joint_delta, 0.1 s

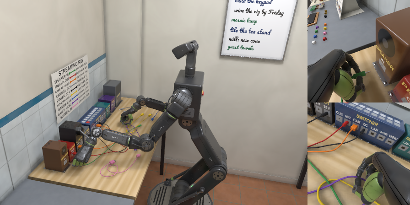R joints 13 14 -26 109 18 -73 35, 464 -58 822, -4 35 -94, 100 7 -1, 0, tips 18 36 106, 20 50 108, 6 45 63, -10 43 56, -22 42 51. L joints 31 18 6 72 -20 -77 86, 591 481 838, 41 -1 -91, 0 -100 1, 0, tips 18 -34 106, 19 -54 108, 7 -45 63, -10 -43 56, -22 -41 51. Torso joints 442. Base. Camera -81 1621 1826, 18 -89 -42, -98 -21 4

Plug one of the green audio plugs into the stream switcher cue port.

R507507497533526468490500t500504498i500495497m500500501r500500501l500500500 L500500500500500500500499t502482490i504519487m500501501r500500500l500500500 B500500500
